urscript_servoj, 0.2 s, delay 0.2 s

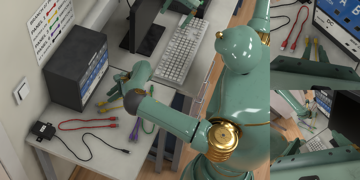R joints 6 103 13 120 -60 65 -60, 418 -277 307, 30 67 -67, 91 -41 0, 110. L joints 101 -2 -122 82 -150 98 96, 570 42 57, 58 37 -73, 53 -85 -1, 25. Torso joints 326. Base. Camera 72 947 1526, 23 -54 -81, -92 -40 1
servoj([0.1128, 1.7987, 0.2241, 2.0907, -1.0538, 1.1282, -1.0450]) # right
rq_move(0) # right
servoj([1.7702, -0.0298, -2.1211, 1.4305, -2.6176, 1.7081, 1.6737]) # left
rq_move(198) # left
set_torso([0.326])
set_base([0.000, 0.000, 0.0000])

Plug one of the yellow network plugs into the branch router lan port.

servoj([0.1091, 1.7987, 0.2244, 2.0903, -1.0529, 1.1263, -1.0461]) # right
servoj([1.7548, -0.0291, -2.1220, 1.4112, -2.6159, 1.6902, 1.6727]) # left
set_base([0.000, 0.000, -0.0001])
